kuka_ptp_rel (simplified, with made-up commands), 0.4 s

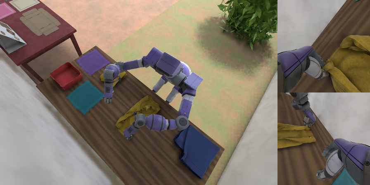R joints 98 44 -25 100 71 -97 0, 578 -227 127, 0 0 -100, 81 58 0, 52, tips 15 13 124, 21 80 125, 4 80 125, -13 81 122. L joints 125 27 -87 84 57 -70 42, 675 69 27, 4 15 -99, -96 29 0, 0, tips 16 -35 125, 21 -50 126, 5 -49 126, -13 -47 121. Torso joints 251. Base. Camera 817 210 1196, -36 -26 -89, -67 74 6

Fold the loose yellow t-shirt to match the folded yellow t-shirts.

R: PTP_REL {A1 0.09, A2 -0.02, A3 0.00, A4 -0.01, A5 0.01, A6 -0.05, A7 0.02}
R: GRIP(52.3)
L: PTP_REL {A1 0.24, A2 1.34, A3 -0.62, A4 0.25, A5 1.32, A6 1.88, A7 1.01}
L: GRIP(0.1)
